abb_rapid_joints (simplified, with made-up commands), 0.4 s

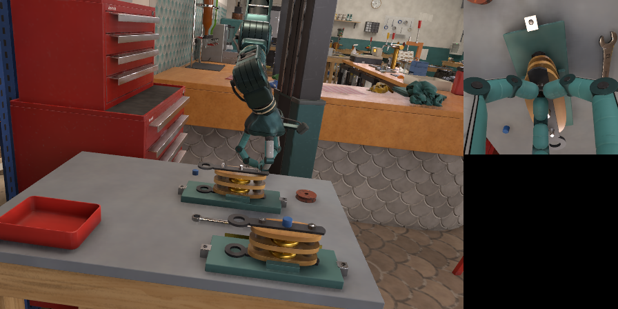R joints -70 51 30 28 -111 46, 202 477 945, 0 0 -100, 89 46 0, 8, tips 0 -12 135, 11 6 136, -11 6 136. Torso joints 801. Base. Camera 544 1287 1277, -29 -90 -33, -96 28 10
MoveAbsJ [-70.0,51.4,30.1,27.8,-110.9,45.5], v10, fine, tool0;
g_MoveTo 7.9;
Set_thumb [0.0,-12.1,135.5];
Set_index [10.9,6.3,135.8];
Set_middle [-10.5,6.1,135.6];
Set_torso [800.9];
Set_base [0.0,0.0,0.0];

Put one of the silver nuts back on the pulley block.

MoveAbsJ [-70.0,53.6,23.7,27.2,-107.2,43.5], v80, fine, tool0;
g_MoveTo 0.0;
Set_thumb [0.0,-4.5,129.8];
Set_index [-0.2,0.0,127.0];
Set_middle [0.6,-0.2,126.8];
